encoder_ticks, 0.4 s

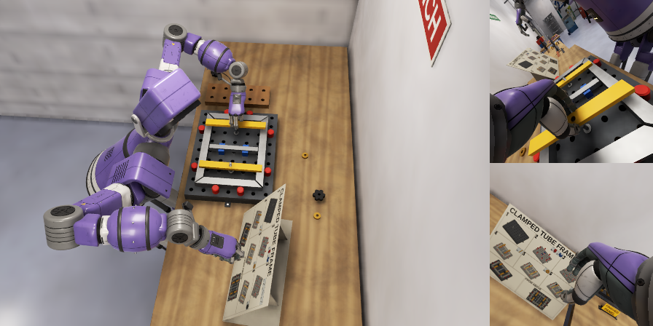R joints 68 134 -30 130 117 -47 16, 350 -379 326, 0 0 -100, 100 0 0, 40, tips 15 19 124, 24 75 126, 7 75 126, -10 41 66. L joints 101 101 -88 124 126 -62 -82, 299 302 116, 3 -7 -100, -1 100 -7, 24, tips 14 -26 124, 23 -65 125, 6 -66 126, -10 -43 56. Torso joints 405. Base. Camera 486 -875 1529, -7 56 -82, 100 9 -2
2821,3568,1709,3522,3378,1513,2226,40,15,19,124,24,75,126,7,75,126,-10,41,66,3194,3200,1050,3460,3481,1339,1115,24,14,-26,124,23,-65,125,6,-66,126,-10,-43,56,405,0,0,2048

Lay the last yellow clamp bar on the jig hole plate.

2822,3569,1707,3522,3378,1513,2225,40,15,19,124,24,75,126,7,75,125,-10,41,65,3183,3196,1039,3457,3476,1355,1104,10,17,-54,115,22,-52,121,6,-52,120,-10,-43,56,405,0,0,2048
